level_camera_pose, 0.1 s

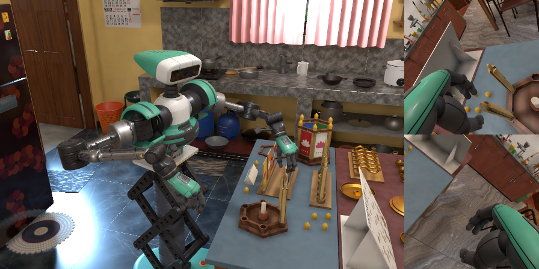R -51 700 989, 0 100 0, 95 0 -31, 34, tips 15 22 124, 24 71 125, 6 71 125, -10 40 66, -21 39 60. L 350 774 1386, 4 100 -1, -47 2 88, 38, tips 15 -21 124, 24 -73 126, 7 -74 125, -10 -41 66, -22 -39 60. Base. Camera 1031, -1 40 92, 100 2 0
R487675497500600500595500469034t500500500i500500500m500500500r500500500l500500500 L587693597504600499453502588038t500500500i500500500m500500500r500500500l500500500 B500500500

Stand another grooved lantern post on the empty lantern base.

R487675497499600500595500469035l501500499 L595692605504600499446502584038m499500500l500501499
